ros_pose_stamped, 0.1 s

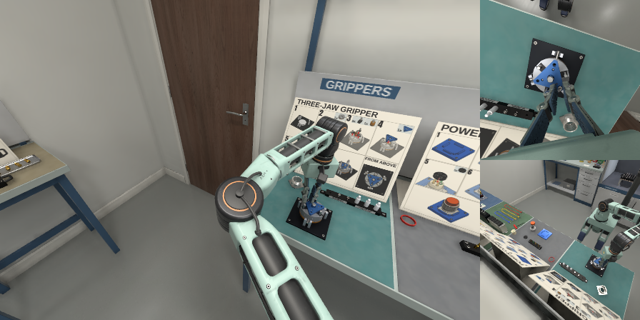R 537 200 85, 1 0 -100, -51 86 0, 14. Base. Camera -5 179 605, 70 41 -59, 51 -86 0
pose: {position: {x: 0.5370, y: 0.1998, z: 0.0847}, orientation: {x: -0.265, y: 0.964, z: 0.000, w: 0.005}}
gripper: {position: 0.0145}
base: {forward: 0.0000, left: 0.0000, turn_left: 0.000}

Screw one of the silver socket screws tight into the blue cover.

pose: {position: {x: 0.5379, y: 0.2003, z: 0.0847}, orientation: {x: -0.483, y: 0.876, z: -0.003, w: 0.006}}
base: {forward: -0.0002, left: 0.0000, turn_left: 0.000}
